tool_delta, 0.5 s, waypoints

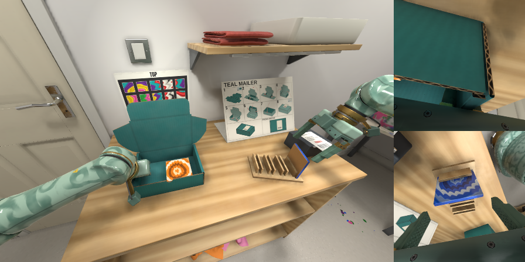R 381 311 340, -42 91 4, -10 0 -99, 110. L -218 424 310, -12 85 52, -97 0 -23, 9. Base. Head -15 36. Camera 445, 0 59 81, 100 0 0

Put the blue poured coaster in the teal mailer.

R512500528500501501500 L501501503500498500499 B500500500
